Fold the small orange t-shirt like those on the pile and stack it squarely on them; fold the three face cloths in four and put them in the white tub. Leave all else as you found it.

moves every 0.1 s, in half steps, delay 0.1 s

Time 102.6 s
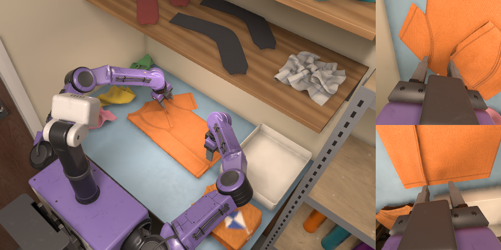C549 R540782451500600500564500577050e546706370 L486782528521594527440534428050e411696470

R470500469e511488479 L468502468 B515500499
R469498466e512488477 L470498465 B516500499
R470498465e513490475 L470500463 B517500499
R470500465 L470500463 B517500500
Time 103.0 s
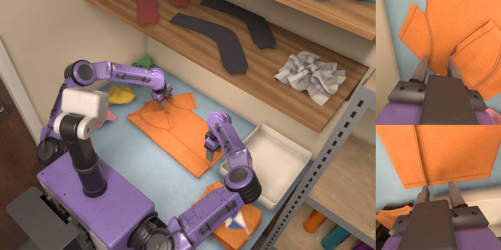C549 R540782451500600500564500577050e552704371 L486782528522594527440534428050e411692474

R470500465 L468502464e466478493 B517500499
R468500464 L468498464 B517500499
R468500464 L466500463 B517500499
R467500466 L465500465500498500500 B517500500
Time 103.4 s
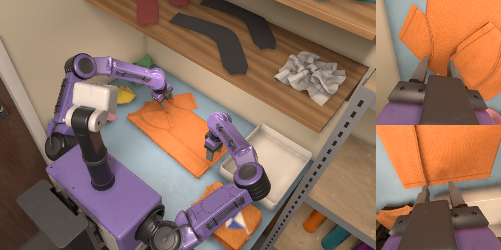C549 R540782451500600500564500577050e558701372 L486782528521594527440534428050e411688478

R467500466 L468500464 B517500500
R469500466498498499500 L467500466 B517500500
R469500466 L468500464 B516500499
R472500465e506492481 L470500465 B516500499
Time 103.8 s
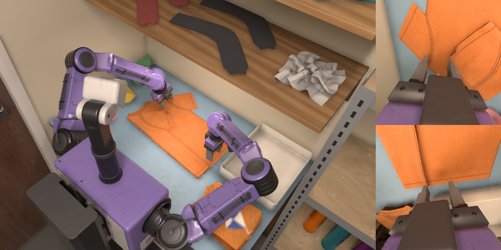C549 R539782451500600500564500577050e563699375 L486782528521594527440535428050e412684481

R472500465 L471500467 B515500499
R472500470 L472500470 B514500500
R473500472 L472500472 B513500500
R475498475 L473500472 B513500500
